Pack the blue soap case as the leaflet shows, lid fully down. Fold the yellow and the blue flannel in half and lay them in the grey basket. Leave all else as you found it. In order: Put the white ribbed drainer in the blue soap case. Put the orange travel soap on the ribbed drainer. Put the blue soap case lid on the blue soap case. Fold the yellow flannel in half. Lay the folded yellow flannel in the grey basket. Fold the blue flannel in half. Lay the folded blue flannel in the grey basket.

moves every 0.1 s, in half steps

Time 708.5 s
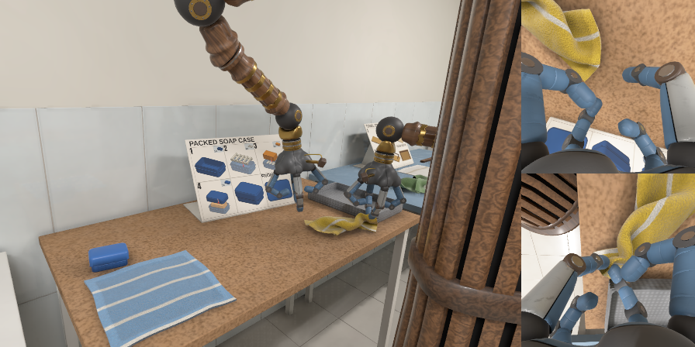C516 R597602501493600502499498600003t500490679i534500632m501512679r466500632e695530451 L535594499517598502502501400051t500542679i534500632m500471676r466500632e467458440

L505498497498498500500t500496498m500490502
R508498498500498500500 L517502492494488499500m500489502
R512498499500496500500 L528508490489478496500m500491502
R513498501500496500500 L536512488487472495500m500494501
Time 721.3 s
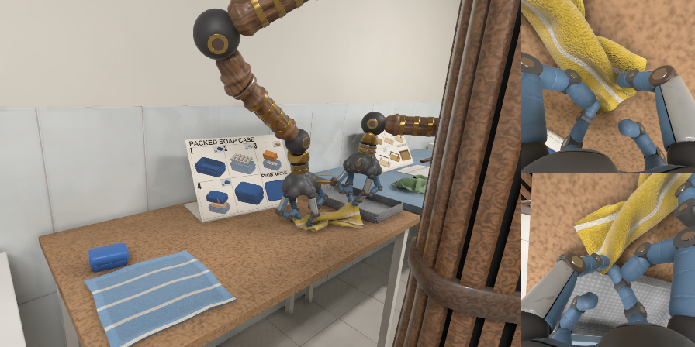C516 R589600525487599497471499596003t500490679i534500632m500512679r466500632e690518478 L542613509515598508546500411044t500532677i534500632m501468677r466500632e475474450

hold
Lt500513500m500490501
hold
Lm499490502
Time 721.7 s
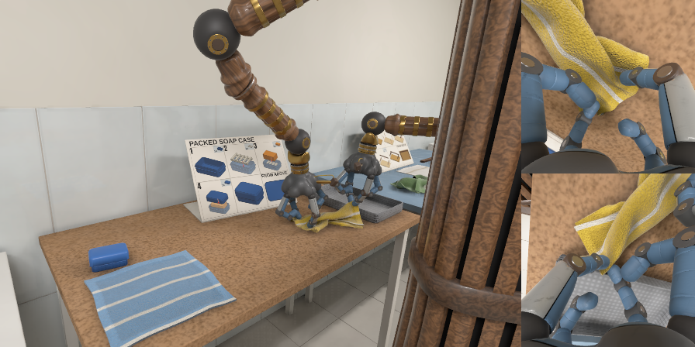C516 R589600525487599497471499596003t500490679i534500632m500512679r466500632e690518478 L542614508515598508546500411054t500540677i534500632m501466675r466500632e475474450

Lt500504500m499487504
hold
hold
Lm500488504
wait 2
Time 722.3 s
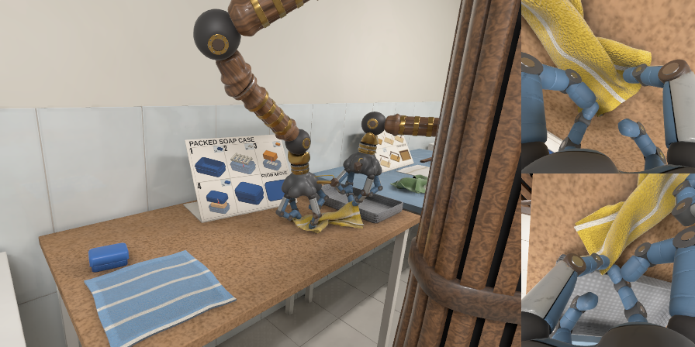C516 R589600525487599497471499596003t500490679i534500632m500512679r466500632e690518478 L543614508516598508546500411059t500543677i534500632m500464675r466500632e475474450

R505500497 L505498495508500507500e510524459
R511500496500498502500 L510492490517500513500e524552403
R515498493498496502500 L516492488515500511500e531554405
R515498493498496502500 L517494486506500507500e526540441
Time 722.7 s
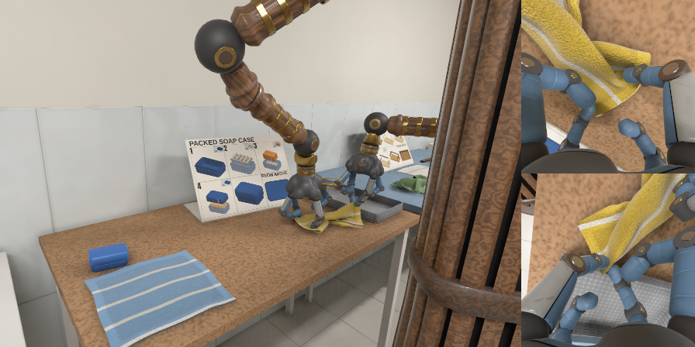C516 R591600524485599496469499595003t500490679i534500632m500512679r466500632e692519476 L545612507509598516545510411069t500543677i534500632m500455679r466500632e479482435

R513500495500496502500 L520498488499500504500e520528471
R514500497500496502500 L520500489e515522486
R514500497 L518500490496500501500e511514496
R513500495498496500500 L518500488494498499500
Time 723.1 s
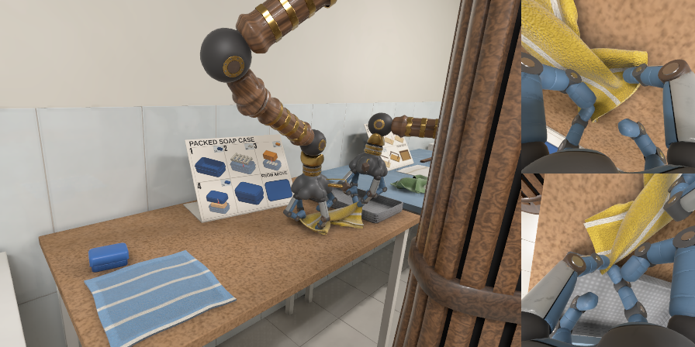C516 R593601524484599496466499594003t500490679i534500632m500512679r466500632e694520474 L548613504508599514545509411071t500543677i534500632m500453679r466500632e483487430

R513500493498496502500 L513502485492496491500e492492522
R513500493 L509506486488494484500e477472546
R509498496500498500500 L504504491491494488500e479472545
R506498499 L503504495494498493500e491486524
